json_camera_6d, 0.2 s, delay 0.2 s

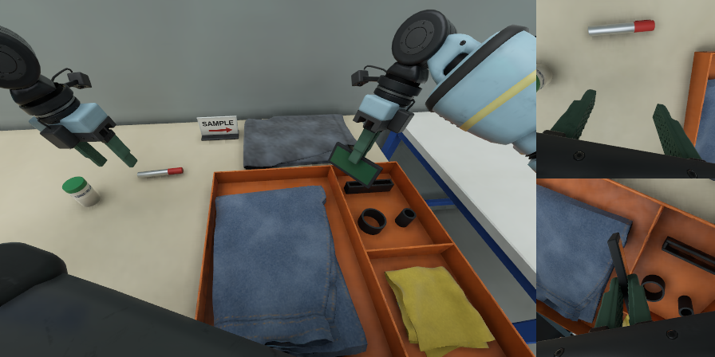R 188 -47 442, -24 78 57, 74 -24 64, 8. L -326 -39 445, 16 60 78, 97 3 -22, 70. Base. Head 16 48. Camera 456, 0 -67 -74
{"right": {"position": [0.188, -0.047, 0.442], "rotation": [-0.632, -0.578, 0.516, 0.735, -0.236, 0.635], "gripper": 0.008}, "left": {"position": [-0.326, -0.039, 0.445], "rotation": [0.159, -0.797, 0.582, 0.975, 0.032, -0.221], "gripper": 0.070}, "base": [0.000, 0.000, 0.000], "head": [0.281, 0.839]}

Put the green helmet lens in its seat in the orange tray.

{"right": {"position": [0.222, -0.058, 0.446], "rotation": [-0.791, -0.451, 0.413, 0.598, -0.425, 0.680], "gripper": 0.006}, "left": {"position": [-0.410, -0.020, 0.458], "rotation": [0.159, -0.822, 0.547, 0.984, 0.087, -0.156], "gripper": 0.070}, "base": [0.000, 0.000, 0.000], "head": [0.278, 0.839]}
